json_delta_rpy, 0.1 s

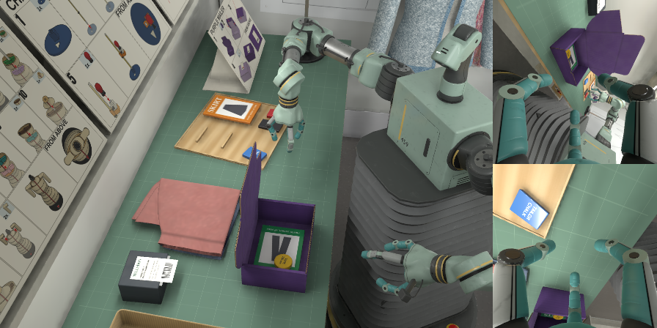R 347 -323 115, 0 0 -100, -72 70 0, 68, tips 0 -42 146, 37 21 146, -37 21 146. L 397 307 242, 40 -75 -53, 71 -11 70, 80, tips 0 48 147, 41 -24 147, -41 -24 147. Base. Camera 961 969 1286, -25 -70 -67, -93 36 -2

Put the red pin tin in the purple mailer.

{"right": {"position": {"x": -6.3, "y": -23.1, "z": -3.2}}}
